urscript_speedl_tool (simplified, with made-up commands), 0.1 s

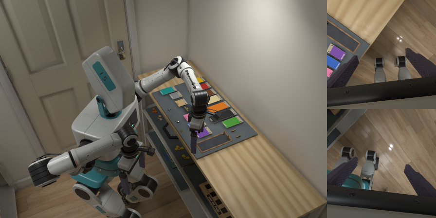R -156 1059 732, 0 100 0, -39 0 -92, 128. L 121 1072 943, 0 100 0, -33 0 -94, 128. Base. Camera 1308, -2 68 74, 100 3 0

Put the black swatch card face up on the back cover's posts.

right: speedl(in_tool([0.000, 0.000, 0.000, 0.00, 0.00, 0.00]), a=5)
right: rq_move(0)
left: speedl(in_tool([0.057, -0.214, 0.070, -0.02, 0.01, -0.43]), a=5)
left: rq_move(80)
set_base([0.000, 0.000, 0.00])
